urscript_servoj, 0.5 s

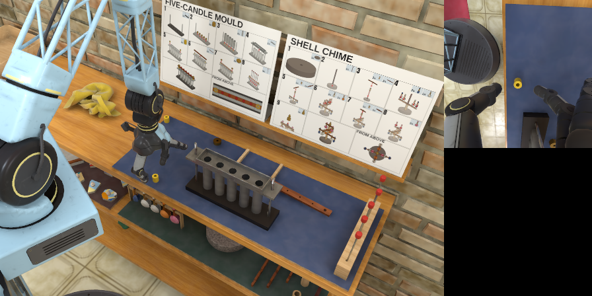R joints -27 43 0 136 -4 0 8, 448 191 66, 0 1 -100, 92 38 0, 65, tips 0 -45 176, 30 125 157, 0 43 178, -30 125 157. Torso joints 594. Camera 79 -702 1078, 42 58 -70, 82 -57 1
servoj([-0.4637, 0.7590, 0.0030, 2.3780, -0.0706, -0.0076, 0.1433])
rq_move(146)
set_thumb([0.000, -0.045, 0.176])
set_index([0.030, 0.125, 0.157])
set_middle([0.000, 0.043, 0.178])
set_ring([-0.030, 0.125, 0.157])
set_torso([0.594])

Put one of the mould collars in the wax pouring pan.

servoj([-0.4794, 0.8264, -0.0117, 2.3579, -0.0617, -0.0580, 0.1487])
rq_move(199)
set_thumb([0.000, -0.030, 0.176])
set_middle([0.000, 0.027, 0.177])
set_ring([-0.030, 0.124, 0.158])
